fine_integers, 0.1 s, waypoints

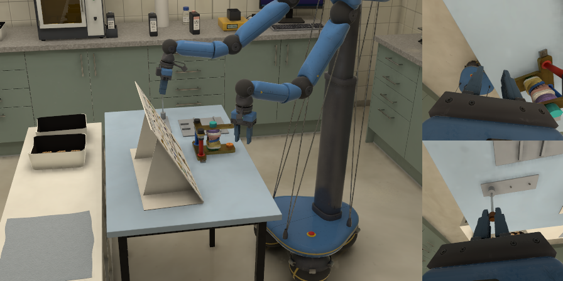R 731 -291 153, 19 -4 -98, 23 97 0, 15. L 602 307 118, 0 0 -100, 64 -77 0, 41. Base. Camera 1590 2093 1065, -39 -82 -42, -90 43 0
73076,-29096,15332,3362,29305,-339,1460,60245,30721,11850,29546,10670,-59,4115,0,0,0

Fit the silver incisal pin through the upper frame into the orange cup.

73023,-28845,17071,3379,29442,-295,0,60199,30766,11064,29540,10669,-28,4115,17,-17,-1
